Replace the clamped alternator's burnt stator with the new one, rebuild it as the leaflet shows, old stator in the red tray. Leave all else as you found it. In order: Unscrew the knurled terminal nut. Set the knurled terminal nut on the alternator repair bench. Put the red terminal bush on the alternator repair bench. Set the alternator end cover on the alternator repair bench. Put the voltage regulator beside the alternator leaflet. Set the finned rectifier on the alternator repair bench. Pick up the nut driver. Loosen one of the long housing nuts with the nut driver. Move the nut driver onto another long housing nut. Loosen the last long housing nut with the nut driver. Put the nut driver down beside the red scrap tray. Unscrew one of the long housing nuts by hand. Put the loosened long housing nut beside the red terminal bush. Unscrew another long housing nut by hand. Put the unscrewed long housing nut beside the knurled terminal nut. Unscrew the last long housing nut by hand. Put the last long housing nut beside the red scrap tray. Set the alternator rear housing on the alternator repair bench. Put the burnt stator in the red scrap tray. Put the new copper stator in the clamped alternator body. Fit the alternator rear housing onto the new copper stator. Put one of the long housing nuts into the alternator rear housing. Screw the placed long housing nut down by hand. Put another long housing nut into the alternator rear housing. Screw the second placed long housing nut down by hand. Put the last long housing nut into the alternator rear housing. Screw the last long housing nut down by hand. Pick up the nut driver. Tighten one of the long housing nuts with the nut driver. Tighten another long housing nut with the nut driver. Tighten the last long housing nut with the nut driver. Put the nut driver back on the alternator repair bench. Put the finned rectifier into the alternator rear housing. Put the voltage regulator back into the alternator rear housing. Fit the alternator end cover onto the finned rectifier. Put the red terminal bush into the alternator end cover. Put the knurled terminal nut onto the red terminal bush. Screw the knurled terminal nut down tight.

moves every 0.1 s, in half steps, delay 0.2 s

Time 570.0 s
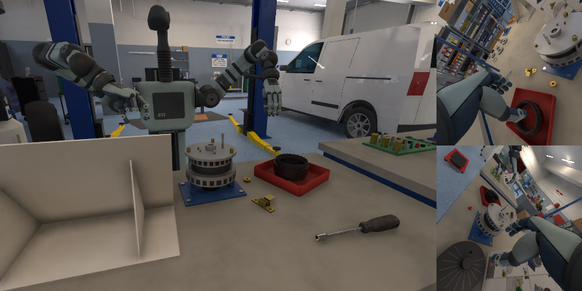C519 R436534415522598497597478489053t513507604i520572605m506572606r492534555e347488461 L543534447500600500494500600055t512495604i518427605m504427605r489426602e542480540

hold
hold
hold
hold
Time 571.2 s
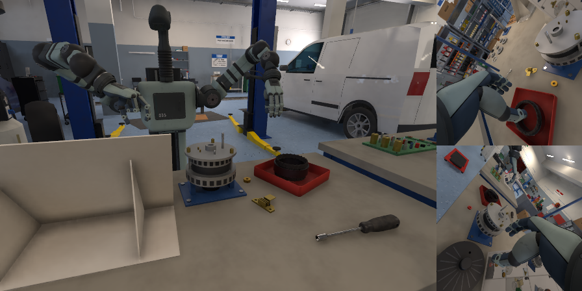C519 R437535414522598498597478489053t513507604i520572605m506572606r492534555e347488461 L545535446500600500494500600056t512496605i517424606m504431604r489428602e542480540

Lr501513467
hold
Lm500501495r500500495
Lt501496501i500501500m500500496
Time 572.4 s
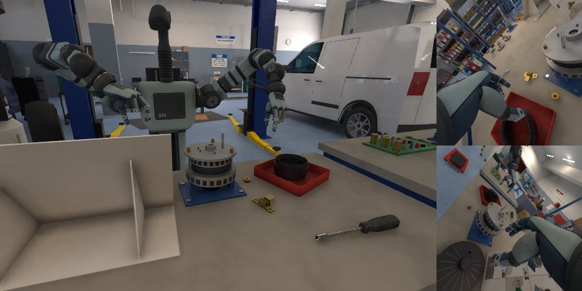C519 R437535414522598498597478489053t513507604i520572605m506572606r492534555e347488461 L544546433482598498483499598035t513492604i513425605m505464562r491467556e546486529

L497568433488480531500t500499500i500505500
L497566433488478531500t500498500i500504500
L495568434486478529500t500499500i500502500
L495568434485480528500t501489498i501511498m500500498r500499498
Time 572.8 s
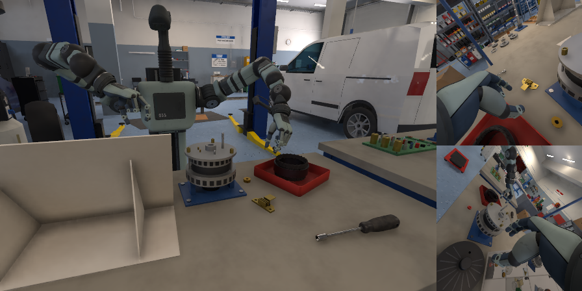C519 R437535414522598498597478489053t513507604i520572605m506572606r492534555e347488461 L542561419461591488469499595024t513486605i513434605m505464562r491467556e549497517

L495566436485480528500t500499500i500501500m500499500r500500499
L496560440485482526500t500492499i500508499m500500499r500500499
L494550452486484521500t499504501i499496501m500500501r500500501
L495536466489488515500
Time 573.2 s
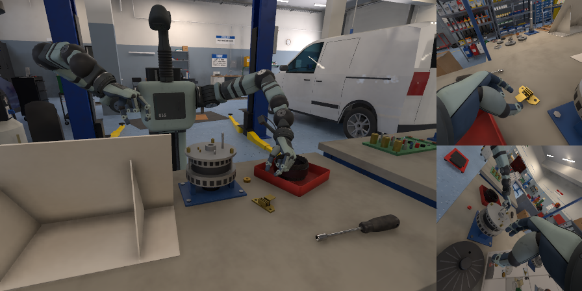C519 R437535414522598498597478489053t513507604i520572605m506572606r492534555e347488461 L541573406448582476456499590015t513481604i513441604m505464561r491466555e550510506

L496518482493494507500
L499506494t500502500
hold
hold
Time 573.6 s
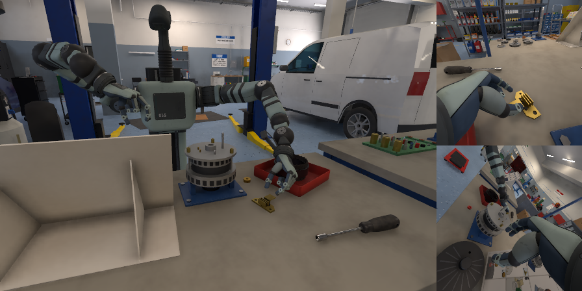C519 R437535414522598498597478489053t513507604i520572605m506572606r492534555e347488461 L540583396440571464448499585019t512482605i513439605m505464562r491466555e549520500

hold
L488508492500504500500
L476518484500508500500
L472522483500508500500
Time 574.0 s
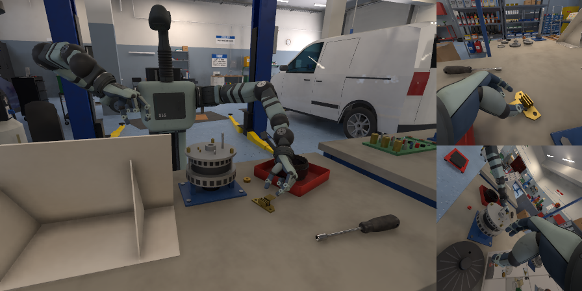C519 R437535414522598498597478489053t513507604i520572605m506572606r492534555e347488461 L540584395440571463447500585020t512484605i512438605m505464562r491466556e549521500

L477518486500506500500
L480518492
L485514495
L489508498
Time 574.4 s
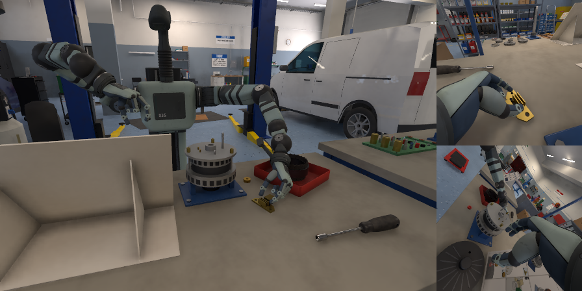C519 R437535414522598498597478489053t513507604i520572605m506572606r492534555e347488461 L535588392438571466452499588020t512484605i512438605m505464562r491466556e546524495

hold
hold
L500498502t500498500i500502500
Lt500494500i500505500
Li500505500
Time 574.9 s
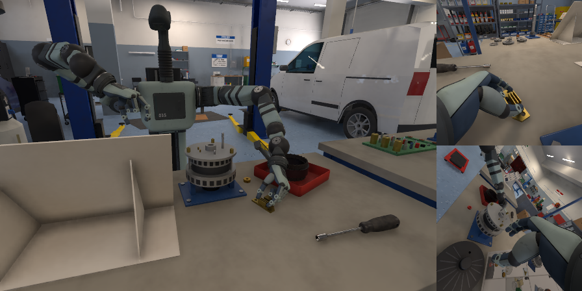C519 R437535414522598498597478489053t513507604i520572605m506572606r492534555e347488461 L533590391438571467452499588020t512484605i512438605m505464562r491466556e545525494

Lt500495500i500505500
Li501504499
Lt501491498i502510498m500500498r500500498
Lt501485496i502515496m500500497
Lt502484495i502515495r500500497
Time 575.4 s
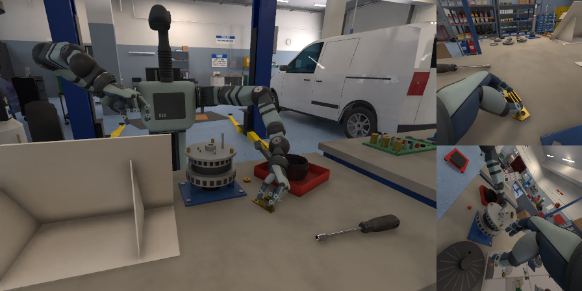C519 R437535414522598498597478489053t513507604i520572605m506572606r492534555e347488461 L533590391438571467452499588015t512480605i513441606m505464562r491466556e545525494

Lt502483495i502517495m500500497
Lr500500498
Lt501484496m500500497r500500498
Lr500500498
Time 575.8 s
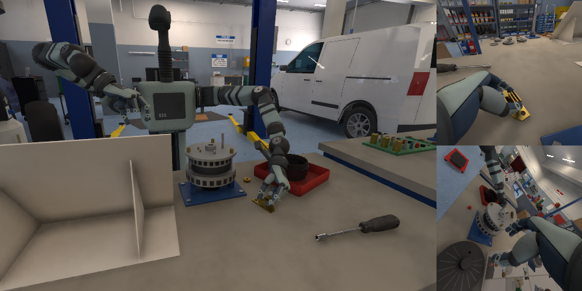C519 R437535414522598498597478489053t513507604i520572605m506572606r492534555e347488461 L533590391438571467452499588014t513479604i513442605m505464559r491466553e545525494

hold
L498494502m500500498r500500498
L498474502
L497450505498504500500
L487424509498516500500t502483496m500499498r500499498
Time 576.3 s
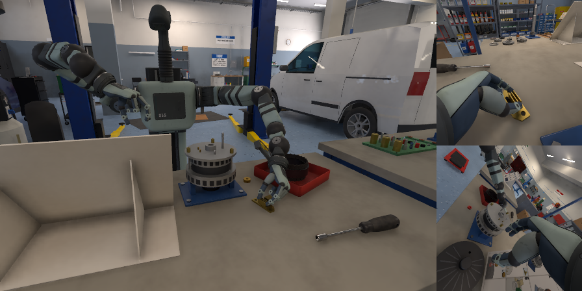C519 R437535414522598498597478489053t513507604i520572605m506572606r492534555e347488461 L533590391438571467452499588014t512479604i513442605m505463555r491466550e545525494

L480410512500530498500
L474402513500538498500
L472402514500540500500
L472402512502540500500r500499499
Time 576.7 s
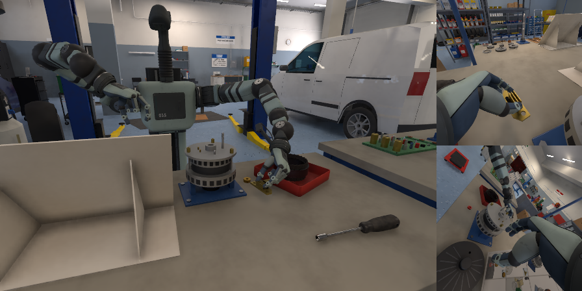C519 R437535414522598498597478489053t513507604i520572605m506572606r492534555e347488461 L530574393434571475465500594014t512479605i513442605m505463553r491465548e546518496

L472402514502540500500
L470402514500540500500
L469406517500538500500
L467414517500538500500
